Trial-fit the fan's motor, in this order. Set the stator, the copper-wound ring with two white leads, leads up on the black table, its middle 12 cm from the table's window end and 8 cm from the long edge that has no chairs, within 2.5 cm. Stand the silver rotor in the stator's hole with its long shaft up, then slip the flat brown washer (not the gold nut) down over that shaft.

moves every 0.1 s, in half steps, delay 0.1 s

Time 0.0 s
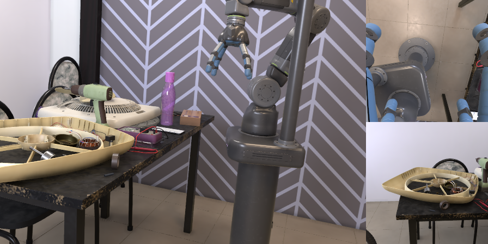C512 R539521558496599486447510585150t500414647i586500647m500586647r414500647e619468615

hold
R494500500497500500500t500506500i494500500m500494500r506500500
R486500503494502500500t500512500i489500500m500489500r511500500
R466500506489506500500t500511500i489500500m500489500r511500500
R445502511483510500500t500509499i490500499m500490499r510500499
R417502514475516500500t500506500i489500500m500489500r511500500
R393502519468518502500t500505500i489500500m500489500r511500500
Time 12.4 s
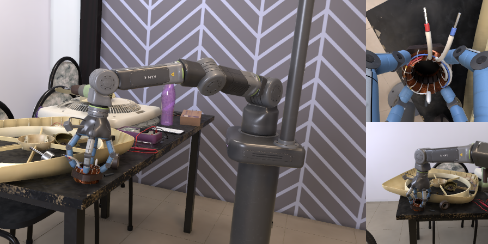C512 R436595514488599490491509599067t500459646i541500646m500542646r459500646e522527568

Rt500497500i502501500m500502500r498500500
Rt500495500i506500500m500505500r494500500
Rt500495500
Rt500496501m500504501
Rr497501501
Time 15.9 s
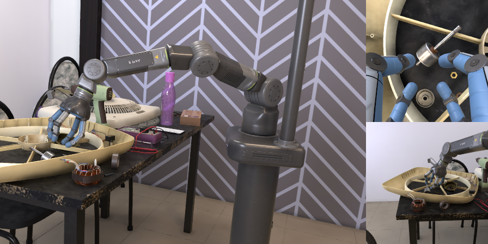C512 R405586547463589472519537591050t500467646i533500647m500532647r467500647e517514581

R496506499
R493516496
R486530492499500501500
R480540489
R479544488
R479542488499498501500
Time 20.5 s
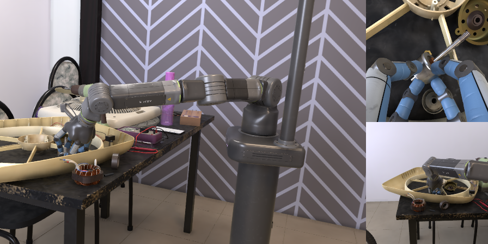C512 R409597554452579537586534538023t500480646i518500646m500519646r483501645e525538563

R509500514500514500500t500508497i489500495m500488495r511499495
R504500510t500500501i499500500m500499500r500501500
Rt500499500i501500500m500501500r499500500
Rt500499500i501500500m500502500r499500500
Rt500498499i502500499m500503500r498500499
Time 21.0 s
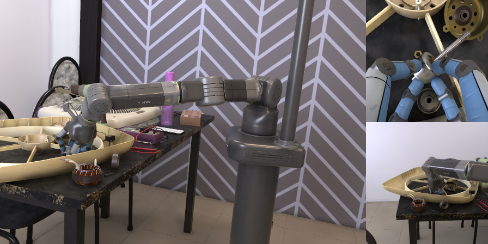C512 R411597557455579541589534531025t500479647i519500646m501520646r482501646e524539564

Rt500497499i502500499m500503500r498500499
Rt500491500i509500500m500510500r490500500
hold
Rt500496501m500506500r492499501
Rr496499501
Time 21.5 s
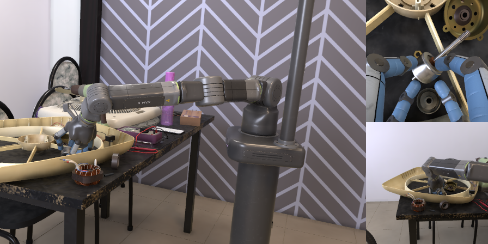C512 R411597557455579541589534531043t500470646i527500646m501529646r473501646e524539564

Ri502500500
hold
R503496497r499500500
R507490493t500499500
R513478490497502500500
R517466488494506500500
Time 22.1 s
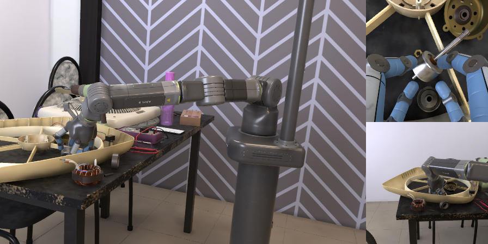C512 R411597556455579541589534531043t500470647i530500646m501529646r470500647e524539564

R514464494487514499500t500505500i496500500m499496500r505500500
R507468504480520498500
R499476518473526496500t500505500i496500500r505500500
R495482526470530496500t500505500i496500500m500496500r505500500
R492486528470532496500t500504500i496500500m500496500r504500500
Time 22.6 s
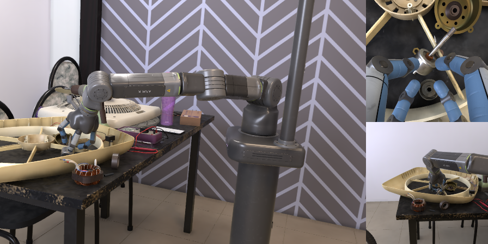C512 R413591556460583537591536519036t500475647i527500646m500526646r474500647e525534564

R491488530470532496500i496500500
R491488530467532496500t500503499i496500499m500497499r505500498
R491486530467532496500t500509496i488500495m500489495r513500494
R491486530467532496500t500501500i499500500m500499500r502500500
R491488530467530496500t500504499i494500498m500494498r506500498
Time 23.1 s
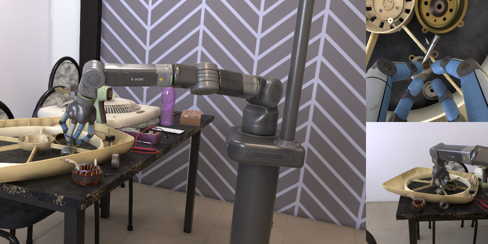C512 R412588562470592525593534487019t500483645i517500644m500518644r484500644e519530571

R491488530467530496500t500495502i505500503m500504503r493500503
R491488530469530495500r495500502
R491488530470532496500
R492488528472530498500
R493492524474526498500
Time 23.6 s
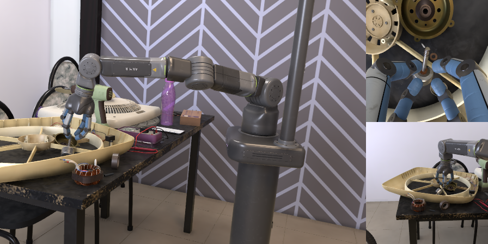C512 R410586568476597510588526461025t500479646i521500647m500520646r480500646e515526577

R496492518480518498500
R496496513487512499500
hold
hold
hold
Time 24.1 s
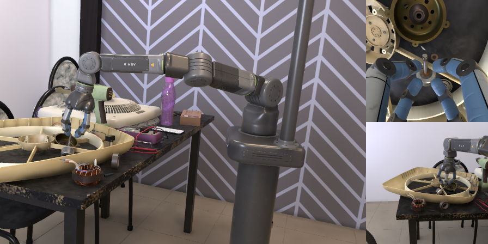C512 R409585570478597501583520449026t500479646i521500647m500521646r479500646e514523580

R496508501500498500500
R493518504500496500500
R489528506499496499500
R487534507499496499500
R489532506
R493528502
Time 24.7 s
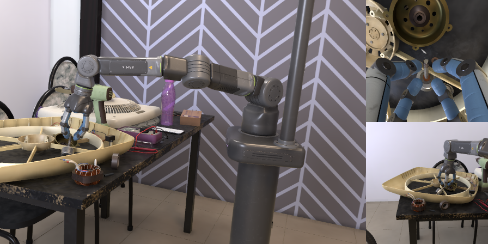C512 R408588571478598501584519450026t500479646i521500647m500521646r479500646e512526583

hold
R499510499
hold
Rt500502500i497500500m500498500r502500500
Rt500504500i495500500m500495500r505500500
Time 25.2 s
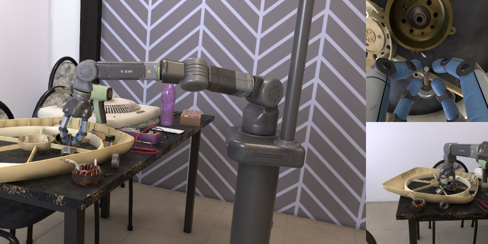C512 R407592572478598500585519450026t500479646i521500647m500521646r479500646e511528584

Rt500504500i495500500
Rt500504500i496500500m500496500r504500500
Rt500507497i489500495m500490495r510500495
Rt500501500i498500500m500499500r501500500
R499498499t500505498i492500496m500492496r508500496
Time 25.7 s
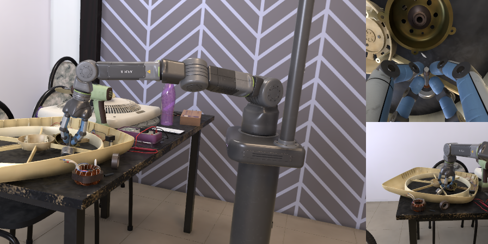C512 R407592571478598500585519450014t500485646i515500646m500515646r486500646e511528584

R500492494499498501500t500508496i487499493m500488494r513500494
R501486487t500510495i484499491m500485492r515500492
R502478480497498503500t500508496i487499493m499488494r512501494
R504474473497500503500t500506497i490499495m498491495r510502495
R504472470499500504500t500504498i492499496m498493496r508503496
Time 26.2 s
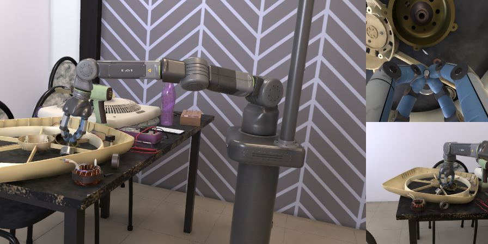C512 R407590570477597499585519451007t500488645i511501644m501511644r489498645e512527583

R505474469499500504500t500503498i494498497m498494497r507503496
R505478466497500503500t500502499i495498498m498495498r505503497
R505480463496500504500t500501499i497498498m498496498
R505482460m498497498r504502498
R506486462497500503500t500501500i497499499m498498499r503502499
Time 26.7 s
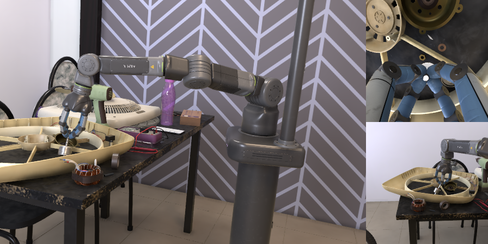C512 R408585563475597497585521451007t500488644i510500644m500510644r489500644e514525581

R505488460497500503500t500502499m499497498r504502498
R505492460t500503499i494500498m500495498r506501497
R505494463i495500498m500496498
R505498469i496500498m500497499r505499498
R504498479t500501500i498500499m500499500r503499499
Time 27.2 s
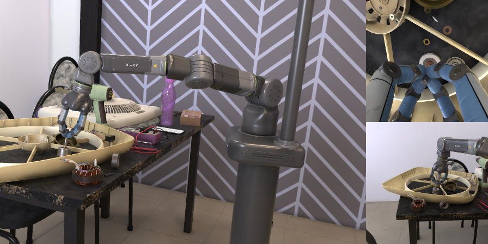C512 R409583555473596496584521450005t500488644i510500645m499510644r490501644e515525579

Rt500500501i499500499m500500501r502499499
Rt500499500i501500500m500501500r501499499
Rt500502499i497500499m500497499r504499498
Rt500511494i484500491m500485491r516499491
Rt500520487i471500479m501472479r528500479
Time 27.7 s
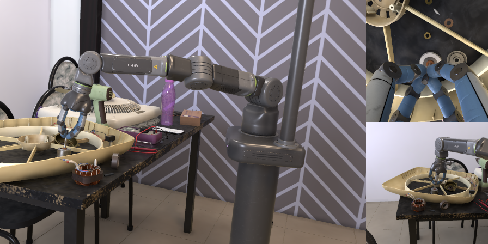C512 R409583553473596496584521450006t500488645i511500645m499510644r490500644e514526579

Rt500524482i466500472m501467472r533500472
Rt500523483
Rm501469474
Rr532498474
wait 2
R503492500
R506484503
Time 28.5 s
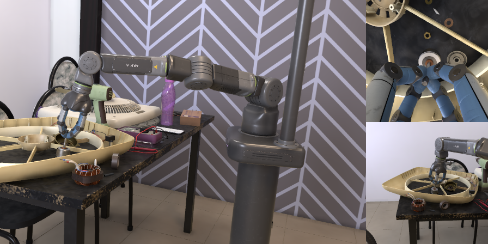C512 R409583553473596496584521450001t500490644i509500644m499507643r492501643e514526579

R510472504
R513464507
R513462504
R511468503
hold
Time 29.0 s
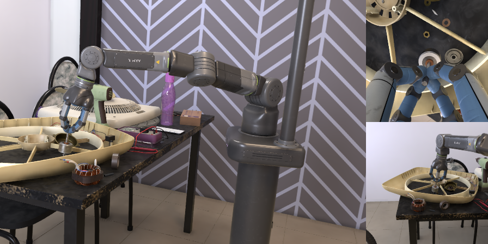C512 R411578553473596496584521450001t500490644i509500644m499507643r492501643e517522577

R504490501
hold
Ri468501474r532497474
hold
hold
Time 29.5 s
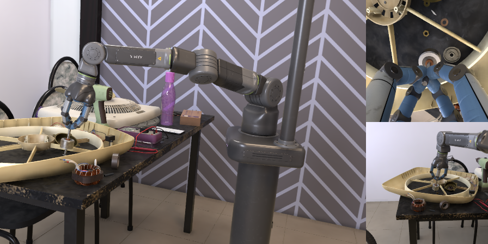C512 R412575554473596496584521450001t500490644i509500644m499507643r492500643e518520576

R501494496501496501500
R506484491501490501500
R511468483501482501500
R518452476504474501500
R525438466506466500500
R530428457507460501500
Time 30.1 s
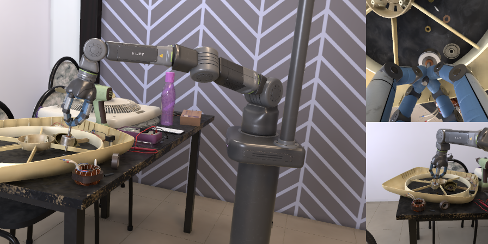C512 R413572552473596495587522456001t500490644i509500644m499507643r492500643e519518575

R535432450507456501500
R539442443507454501500
R541460437508452500500
R546474433507452498500
R548486427506452500500
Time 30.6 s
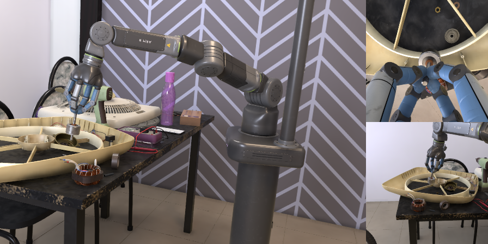C512 R420559541474596492596524487001t500490644i509500644m499507643r492500643e523513574

R550494426507454501500
R551498424507454501500
R551500424507454501500
R550508426507454498500i468500474r532497474
R547522428507456498500
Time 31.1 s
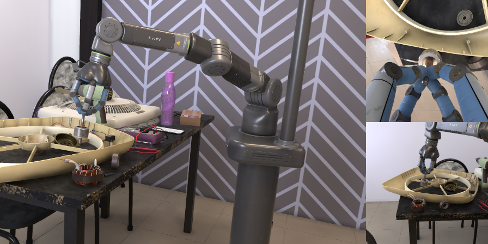C512 R430557526477597488595525520001t500490644i509500644m499507643r492500643e528511569

R536542443508464497500
R522558460507476496500
R508568477506488494500
R501570490503494494500
R499560496501498496500
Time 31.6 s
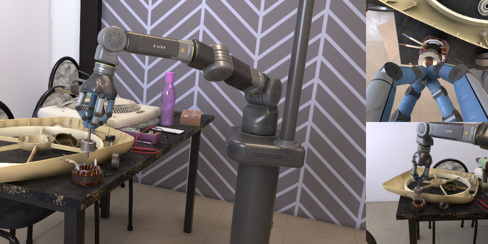C512 R437566515482598489588521543001t500490644i509500644m499507643r492499643e528516566

R499546499503500497500
R499526499
hold
hold
hold
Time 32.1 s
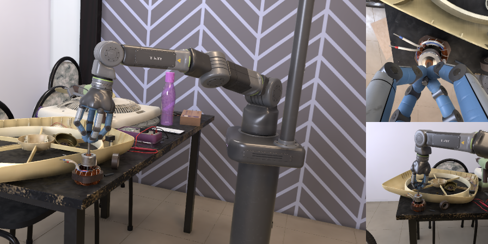C512 R437575514485598490588518544001t500490644i509500644m499507643r492499643e526521566

R500502500
R500504500
R500506500503500500500
R500506500
hold
R500502500501500501500
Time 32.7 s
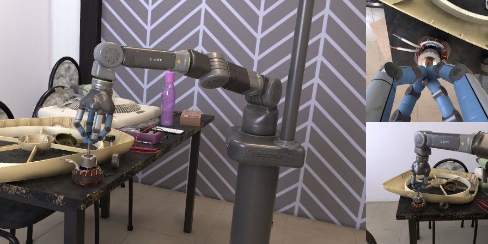C512 R437576515485598491588518544001t500490644i509500644m499507643r492499643e525522566

hold
hold
hold
R500502500
R500506500
R500508500
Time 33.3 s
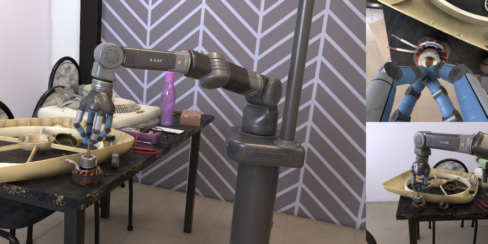C512 R437576515484598492588518544001t500490644i509500644m499507643r492499643e526522565

R500512500
R500514500
R500516500501500499500
R500514500
R500512500
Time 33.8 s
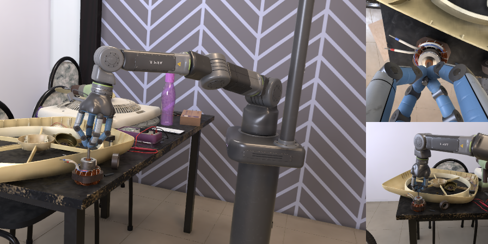C512 R437579514484598492588518544001t500490644i509500644m499507643r492499643e526523565

R500508500
hold
Rt500523482m502469474r531498475
hold
hold
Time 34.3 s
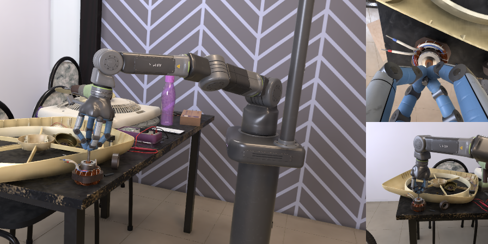C512 R437580515485599492588517544001t500490644i509500644m499507643r492499643e526524565

R500502500
R500506500
R499508499
R499510499
R497510500
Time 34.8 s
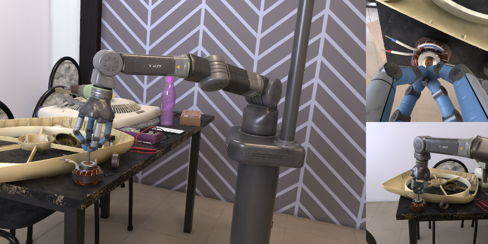C512 R437581514485599492588517544001t500490643i509500644m499507643r492499643e526524565

R500510500
hold
hold
hold
hold
hold
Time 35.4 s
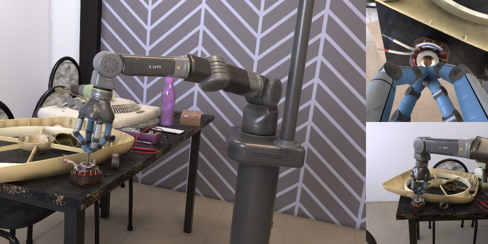C512 R437582514484598492588517544001t500490643i509500644m499507643r492499643e526524564

R500504500
R500500500
hold
R501498501
hold
Rt500522484i468499474m502469473r531499475
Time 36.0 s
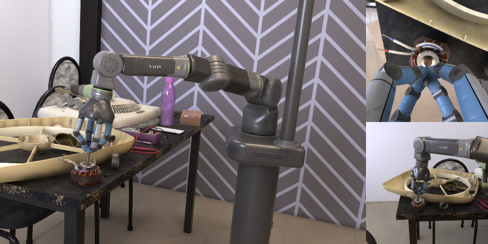C512 R437582514484598492588517544001t500490643i509500644m499507643r492499643e526524565

hold
hold
R500500500
R500502500
R500504500
R500506500
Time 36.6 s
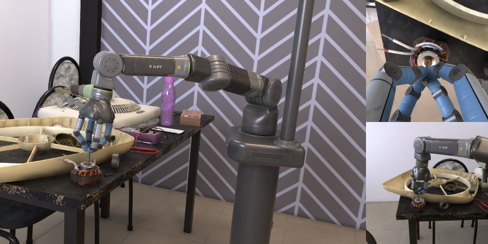C512 R437582515485599492588517544001t500490643i509500644m499507643r492500643e526524564

hold
hold
hold
hold
R497500500t500518488i474499481m503474480r525498482
Rt500512493i481499488m503481487r518498489
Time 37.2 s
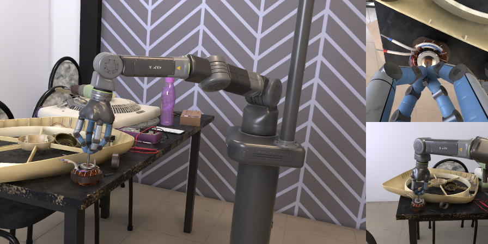C512 R437583515485598492588517544001t500490643i509500644m499507643r492500643e526524564

R496500499t500509495i486499492m503486491r513498493
R497500497499500501500t500507496i490499494m503489493r509498495
R497500497t500506497i492500496m503492495r507498496
R497500497t500505497i493500496m502494496r505498497
R496500499499500501500t500504498i494500497m502496497r504498498
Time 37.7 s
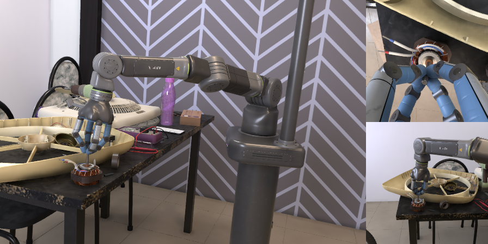C512 R436583514484598492588518544003t500488645i510499645m500507643r491499644e526525565

Ri495500498m502496498r503498499
R499500499t500503498i496500498m501497498r502499499
Rm501497499
Ri497500498m501498499
Rr502499499
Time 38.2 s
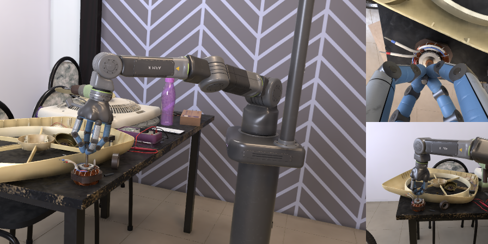C512 R436583514483598491588519544005t500488645i511499645m500508644r490499644e526525565

Rt500503499
hold
Ri497501499
Rm500498499
Rt500502499i499500499m500499499r501499499
Rt500499500i500499500m500499500r501500500
Ri501500500m500501500r499500500
Rt500498500i502500500m500502500r498500500
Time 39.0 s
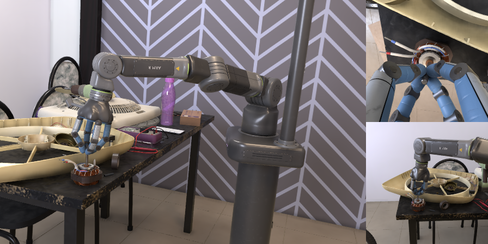C512 R436583514483598491588519544006t500487645i511499645m500509644r489499645e526525565

Rt500498500i502500500m500503500r497500500
Rt500497500i503500500m500503500r497500500
Rt500491501i510500501m500511502r489501501
Rt500485501i516501501m500517502r484501501
Ri515501501m500516502r485501501
Ri510501501m500512501r490501501
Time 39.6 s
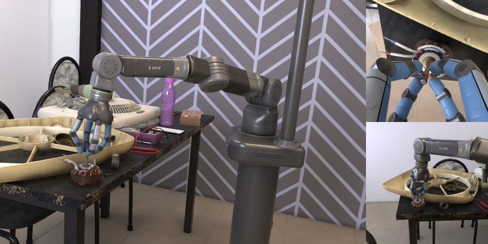C512 R436583514483598491588519544025t500477646i520499645m500519645r480499645e526525565

Rm500506501
hold
hold
Ri501500500
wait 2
R500496500m500501500
R500486500499500501500
R500468500499500504500
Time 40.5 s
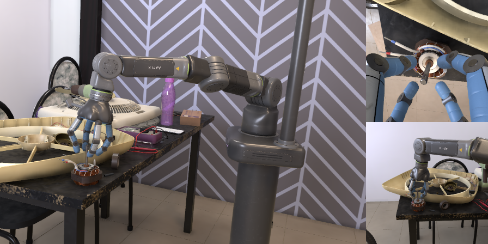C512 R436583514483598491588519544044t500470646i530500646m500530646r470500646e526525565

R500448500497500506500
R500440500497500506500
R500446500496500504500
R501464499
hold
